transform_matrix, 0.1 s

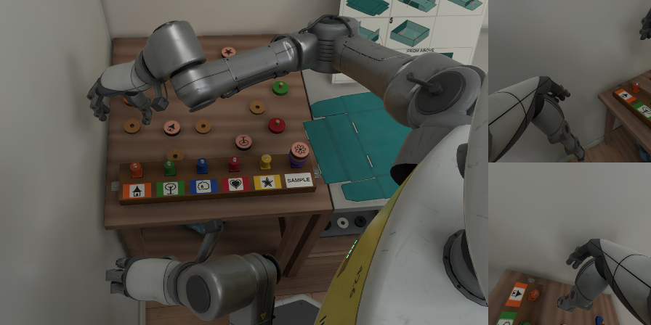R 621 -169 990, 3 1 -100, 95 30 3, 69, tips 12 8 134, 26 93 135, 7 93 135, -11 43 71. L 410 47 926, 19 -29 -94, -86 -51 -2, 104, tips 9 10 133, 25 -112 135, 6 -113 135, -11 -113 131. Base. Camera 202 209 1718, 19 -48 -86, -88 -47 7
right matrix: -0.302 0.953 0.032 0.621 0.953 0.302 0.013 -0.169 0.003 0.034 -0.999 0.990; gripper: 0.069; thumb: 0.012 0.008 0.134; index: 0.026 0.093 0.135; middle: 0.007 0.093 0.135; ring: -0.011 0.043 0.071
left matrix: 0.473 -0.860 0.192 0.410 -0.809 -0.511 -0.291 0.047 0.348 -0.018 -0.937 0.926; gripper: 0.104; thumb: 0.009 0.010 0.133; index: 0.025 -0.112 0.135; middle: 0.006 -0.113 0.135; ring: -0.011 -0.113 0.131
base: 0.000 0.000 0.000

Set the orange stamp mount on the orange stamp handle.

right matrix: -0.260 0.965 0.021 0.648 0.966 0.260 0.006 -0.203 0.000 0.022 -1.000 0.974
left matrix: 0.473 -0.860 0.192 0.410 -0.809 -0.511 -0.290 0.046 0.348 -0.018 -0.937 0.926
